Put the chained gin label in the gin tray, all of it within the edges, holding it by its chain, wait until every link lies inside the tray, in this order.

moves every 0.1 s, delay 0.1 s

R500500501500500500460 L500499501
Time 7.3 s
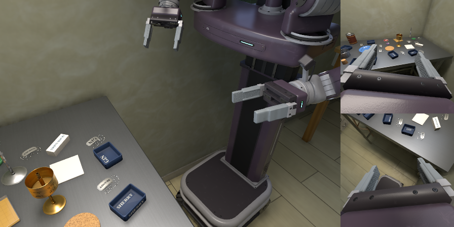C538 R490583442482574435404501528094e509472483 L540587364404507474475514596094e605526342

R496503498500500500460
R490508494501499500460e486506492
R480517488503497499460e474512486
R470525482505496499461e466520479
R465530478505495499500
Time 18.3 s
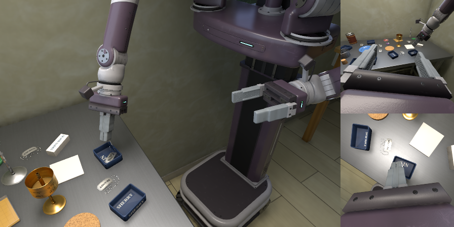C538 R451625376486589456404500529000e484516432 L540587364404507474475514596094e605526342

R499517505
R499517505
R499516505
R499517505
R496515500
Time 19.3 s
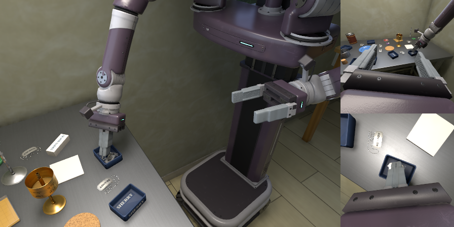C538 R447640376486589456404500529000e481531431 L540587364404507474475514596094e605526342

hold
hold
R500499501500500500513
hold
hold
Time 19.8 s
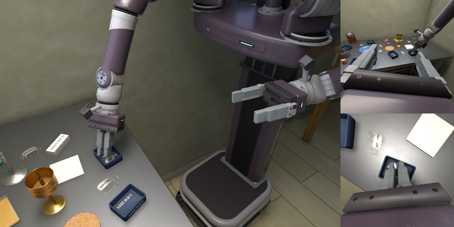C538 R447640376486589456404500529013e481531431 L540587364404507474475514596094e605526342

hold
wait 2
R501493502
R501486502
R501475504
R502465507
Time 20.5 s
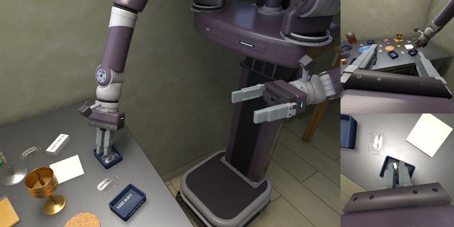C538 R447636376486589456404499530013e481525431 L540587364404507474475514596094e605526342

R504457512
R506456516
R507459519
R507464519
R506474515
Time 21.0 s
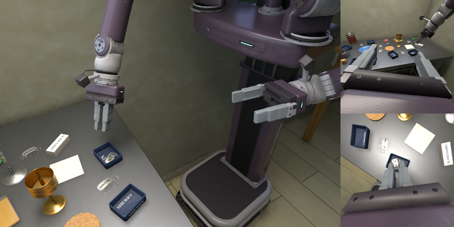C538 R449614382486589456405499530013e484503438 L540587364404507474475514596094e605526342

R504485510
R502493506
hold
hold
hold
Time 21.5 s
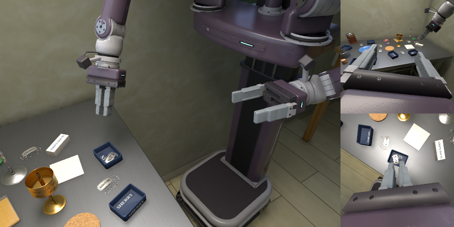C538 R450608385486589456404500530013e485499440 L540587364404507474475514596094e605526342

hold
hold
hold
hold
hold
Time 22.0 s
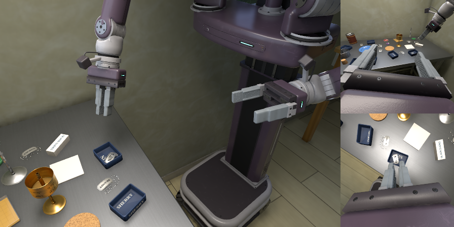C538 R450608385486589456404500530013e485499440 L540587364404507474475514596094e605526342

hold
hold
hold
hold
hold
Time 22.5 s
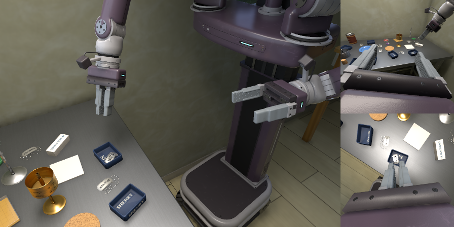C538 R450608385486589456404500530013e485499440 L540587364404507474475514596094e605526342

hold
hold
hold
hold
hold
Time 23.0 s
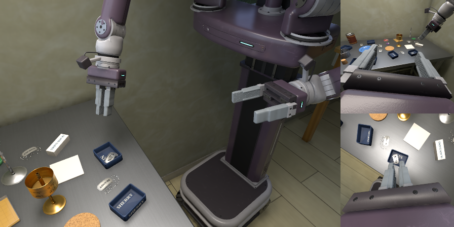C538 R450608385486589456404500530013e485499440 L540587364404507474475514596094e605526342

done
